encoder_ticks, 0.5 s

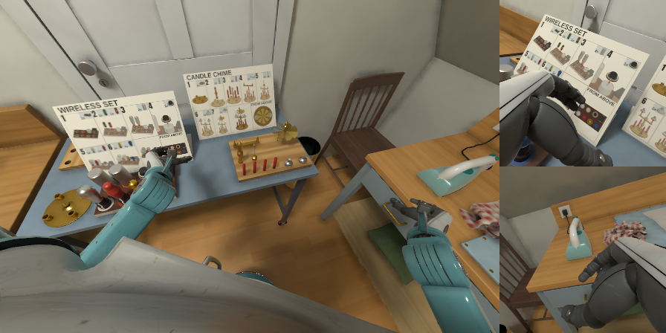R joints -11 33 -8 131 -23 -67 127, 450 -344 178, 81 21 -55, 25 -97 0, 25, tips 15 19 124, 15 75 126, 6 44 74. L joints -16 27 -5 137 -30 -75 127, 415 364 192, 83 -7 -55, -9 -100 0, 80, tips 15 1 124, 21 -94 125, 4 -94 125. Torso joints 358. Base. Camera 122 21 626, 58 17 -80, 28 -96 0
1921,2420,1954,3536,1781,1281,3498,25,15,19,124,15,75,126,6,44,74,1871,2352,1992,3605,1706,1195,3489,80,15,1,124,21,-94,125,4,-94,125,358,0,0,2048

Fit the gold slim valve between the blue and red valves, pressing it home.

1920,2420,1954,3535,1780,1282,3498,26,15,19,124,15,75,125,6,44,74,1913,2396,1965,3541,1777,1301,3481,80,15,0,124,21,-94,125,4,-94,125,359,0,0,2048
